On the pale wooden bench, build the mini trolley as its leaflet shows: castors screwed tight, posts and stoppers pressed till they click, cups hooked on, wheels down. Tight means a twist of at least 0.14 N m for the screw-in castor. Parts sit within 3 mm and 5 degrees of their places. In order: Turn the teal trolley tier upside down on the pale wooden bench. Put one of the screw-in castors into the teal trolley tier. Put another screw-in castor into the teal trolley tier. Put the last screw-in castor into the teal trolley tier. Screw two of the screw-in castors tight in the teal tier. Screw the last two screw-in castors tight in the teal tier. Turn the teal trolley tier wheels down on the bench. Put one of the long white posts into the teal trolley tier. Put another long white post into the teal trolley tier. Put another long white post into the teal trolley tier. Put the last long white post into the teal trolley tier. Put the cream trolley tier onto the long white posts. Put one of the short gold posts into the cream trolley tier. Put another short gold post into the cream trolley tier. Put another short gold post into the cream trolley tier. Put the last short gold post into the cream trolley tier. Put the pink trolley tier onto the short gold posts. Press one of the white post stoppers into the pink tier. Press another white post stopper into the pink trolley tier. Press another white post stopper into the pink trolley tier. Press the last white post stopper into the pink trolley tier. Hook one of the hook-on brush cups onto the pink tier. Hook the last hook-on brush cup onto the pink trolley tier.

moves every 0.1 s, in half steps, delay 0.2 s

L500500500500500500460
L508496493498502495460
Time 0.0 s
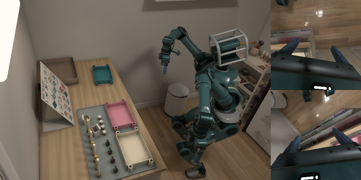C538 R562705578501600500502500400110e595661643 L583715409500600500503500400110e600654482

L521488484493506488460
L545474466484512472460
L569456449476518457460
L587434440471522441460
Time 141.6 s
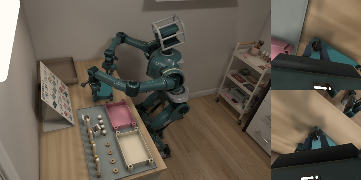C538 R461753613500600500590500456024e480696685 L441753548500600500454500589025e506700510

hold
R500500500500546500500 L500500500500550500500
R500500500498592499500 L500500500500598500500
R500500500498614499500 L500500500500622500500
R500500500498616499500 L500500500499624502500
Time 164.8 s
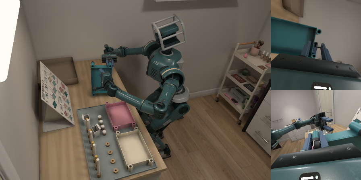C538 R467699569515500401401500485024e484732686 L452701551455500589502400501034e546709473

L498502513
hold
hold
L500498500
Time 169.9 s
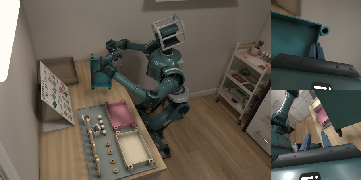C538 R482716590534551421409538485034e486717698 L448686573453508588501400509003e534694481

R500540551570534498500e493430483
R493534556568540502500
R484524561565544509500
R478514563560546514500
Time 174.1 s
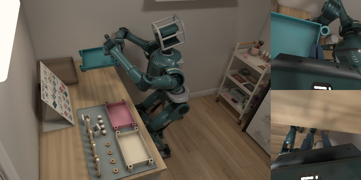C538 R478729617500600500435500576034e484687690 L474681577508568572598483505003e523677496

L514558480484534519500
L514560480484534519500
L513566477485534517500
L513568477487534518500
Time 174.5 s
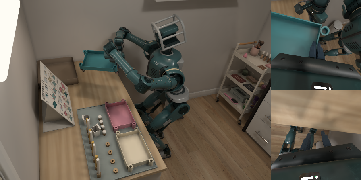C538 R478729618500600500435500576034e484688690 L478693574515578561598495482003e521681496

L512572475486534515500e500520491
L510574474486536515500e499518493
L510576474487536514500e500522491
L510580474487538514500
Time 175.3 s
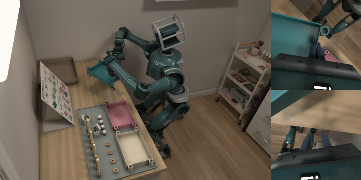C538 R478729617500600500435500576034e484687690 L483725563526591533575502434003e520691493

L503546484495522506500
L503528490496514505500
L500512496
hold
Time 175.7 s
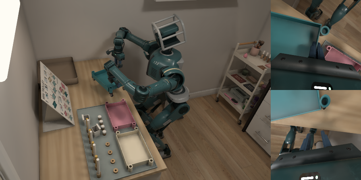C538 R478729617500600500435500576034e484687690 L484737559528593522562500421003e519696493

L498498499504500502500
hold
hold
hold
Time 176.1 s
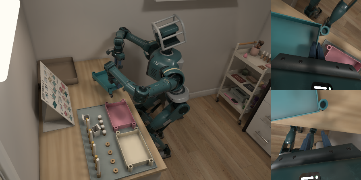C538 R478729618500600500435500576034e484687690 L484738558528594521560499420003e519697493

B500501499
B500501497
B499502494
B499504492
B498505490
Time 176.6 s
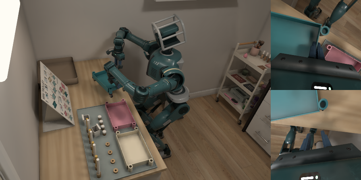C538 R478729618500600500436500576034e484687690 L484738559528594521560500420003e519697492

L500498500 B498506488
B498506486
B498507484
B498507483
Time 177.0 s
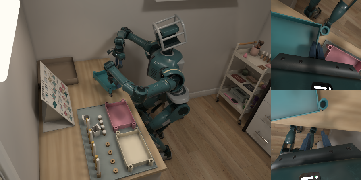C538 R480729619500600500438500578034e488687691 L483738560529594520558500418003e517697492

B498508483
B498508483
L500498500504500502500 B498508482
B498508482
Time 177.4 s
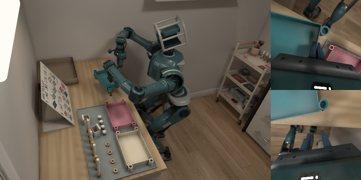C538 R482729621500600500442500581034e494687693 L483738561530594518553499415003e513697493

B498507483
B498507484
B498507485
B498506487
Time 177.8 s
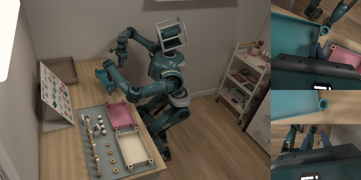C538 R485729622500600500446500584034e500687694 L482738563530594517549500413003e509697493

B498505489
B498504491
B499503493
B500502495
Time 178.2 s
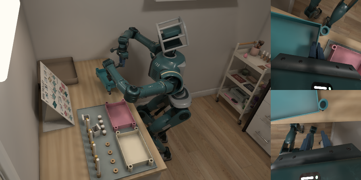C538 R487729623500600500449500586034e505687694 L482738564531594516546500411003e506697493

hold
hold
B499501499
B499501498
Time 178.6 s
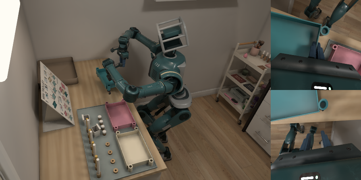C538 R487729624500600500450500587034e506687694 L482738565531594516545500411003e504697493

B499501497
B500502496
B500502495
B499503494
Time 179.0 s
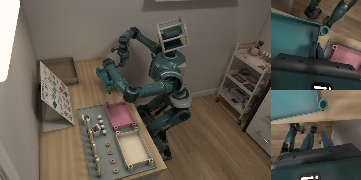C538 R488729624500600500451500587034e507687694 L482738565531594516544500410003e504697493

B499503494
B499503493
B499503493
B499504492
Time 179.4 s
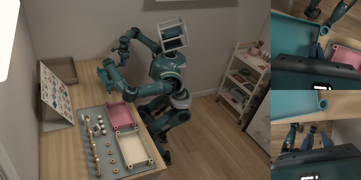C538 R489729624500600500452500588034e509687695 L482738566532594515543500410003e503697493

B499504491
B499504491
B499504491
B499504491
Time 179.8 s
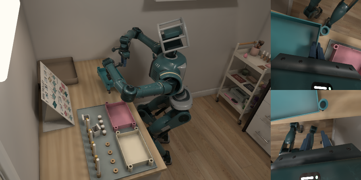C538 R490729625500600500454500589034e512687695 L482738566532594514541500409003e501697494

B498504491
B498504491
B499504491
B499504491
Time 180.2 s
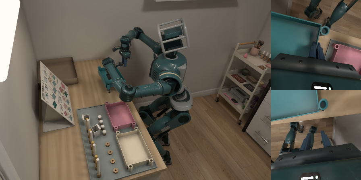C538 R491729626500600500457500590034e515687695 L482738567532594514538500408003e499697494

B499504492
B499503493
B499503493
B499503493
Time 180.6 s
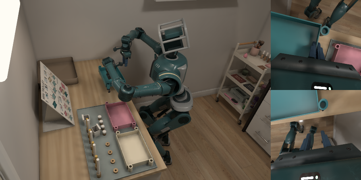C538 R493729626500600500459500591034e518687695 L482738568533594513536500407003e497697495

B499503494
B500502495
B500502496
B500501497
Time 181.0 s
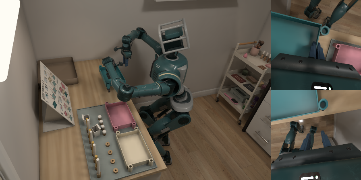C538 R494729627500600500461500592034e521687695 L482738569533594512534500406003e496697495

hold
B499500499
hold
hold
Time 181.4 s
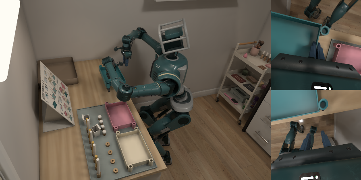C538 R494729627500600500461500592034e522687695 L481738569533594512533500406003e495697495

hold
hold
L500502500
L501506498
L499512497502498501500
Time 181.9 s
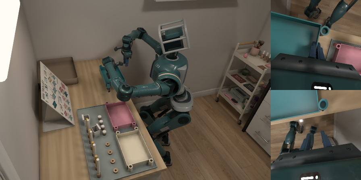C538 R494729627500600500461500592034e522687695 L482738569533594512533500406003e495697495

L499516497
L500518500
L500516500
hold
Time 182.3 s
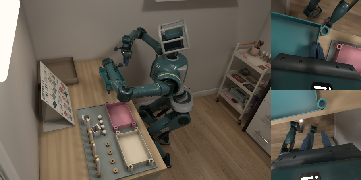C538 R494729627500600500461500592034e522687695 L482741569533594512534500406003e495698495

L500502500
hold
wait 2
L498504499500500500500
L498512499499502497500
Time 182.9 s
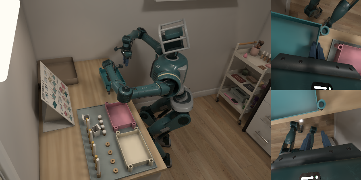C538 R494729627500600500461500592034e522687695 L482743569533594512534500406003e495700494

L500524500498502495500
L500532500497502492500
L499534497497502492500
L498530499496502494500
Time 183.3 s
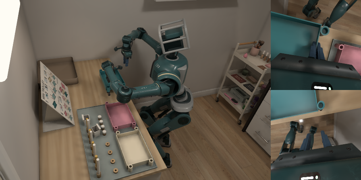C538 R494729627500600500461500592034e522687695 L482747568536593509533497406003e494701495

L500524500
L504522497495502496500
L504518495
L504516497
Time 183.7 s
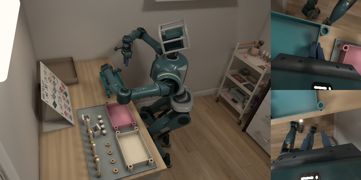C538 R494729627500600500461500592034e522687695 L481752569537592510532497405003e494704496

hold
hold
hold
L501506498497500496500
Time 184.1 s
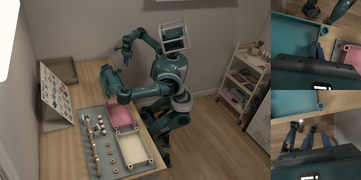C538 R494729627500600500461500592034e522687695 L481752569537592510532497405003e494705496

L500500500498500499521
L500500500497500501500
hold
L499500502
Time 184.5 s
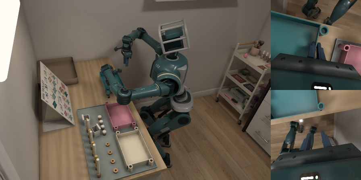C538 R494729627500600500461500592034e522688695 L481752569536593510532498405011e494705496

hold
hold
hold
L500492500
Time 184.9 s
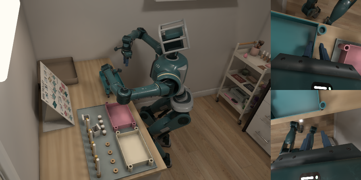C538 R494729627500600500461500592034e522687695 L481752569536593509532497405024e494704496

L500480500
L500460500
L499446497500498500504
L495438487500488500500e508470488
L491440473500474500500e520466468
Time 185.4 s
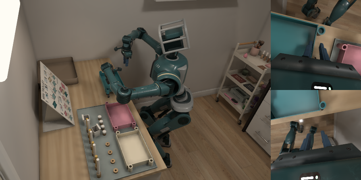C538 R494729627500600500461500592034e522687695 L481748569536593509532497405024e494703496

L483450452502454501500
L476464435500436500500
L468472420500422500500
L465476412500416500500
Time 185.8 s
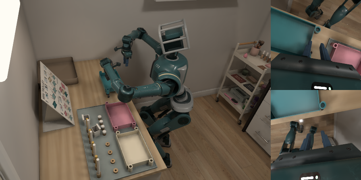C538 R494729627500600500461500592034e522688695 L479736564534593516549497413028e498697490

L464478409500412500500
L463480406500412500500
L463480406500412500500e568498442
L462480404497412501500e567496450
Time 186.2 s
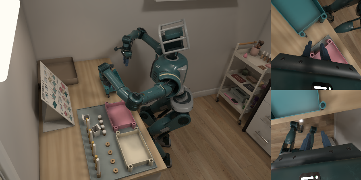C538 R494729627500600500461500592034e522688695 L472731546519593531589497455028e510697474

L463480402498410499500
L463480402498412499500
L462480399498412499500
L464480400498412499500
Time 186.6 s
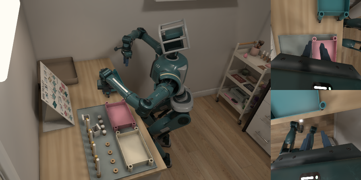C538 R494729627500600500461500592034e522687695 L465727526496593535598498517028e524697463

L465480398498410499500
L466480397498412499500
L468480397498412499500
L468480397498412499500e507488499
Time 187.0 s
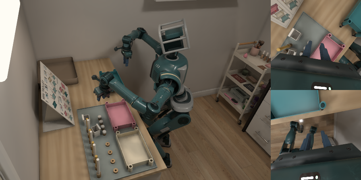C538 R494729627500600500461500592034e522687695 L457723505476594525568498573028e532698459

L468480396499410497500
L469480398499412497500
L473488405499418497500
L477496415498426499500
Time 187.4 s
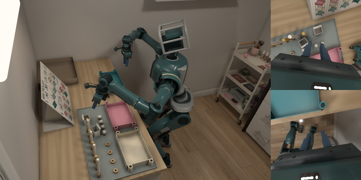C538 R494729627500600500461500592034e522688695 L450718484467594505511498599028e534696458

L483508434498442499500
L490518457498462499500
L495522478498480499500
L497518492
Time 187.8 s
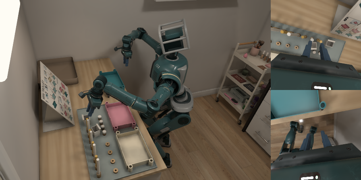C538 R494729627500600500461500592034e522688695 L446717466470595488460499591028e530695460

L498510499
hold
hold
hold
